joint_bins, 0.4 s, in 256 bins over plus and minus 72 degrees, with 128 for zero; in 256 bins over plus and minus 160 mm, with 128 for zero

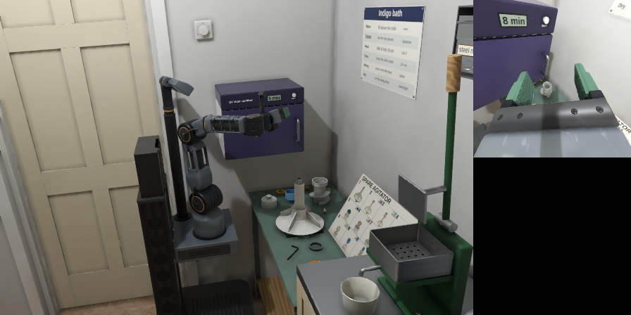R joints 47 -14 98 88 95 74, 384 -73 543, 67 74 -5, 70 -61 38, 71. Torso joints 323. Base. Camera 8 -1577 963, 12 93 -36, 99 -15 -6

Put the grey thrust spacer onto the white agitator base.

132 140 132 114 124 122 193 128 128 128 128
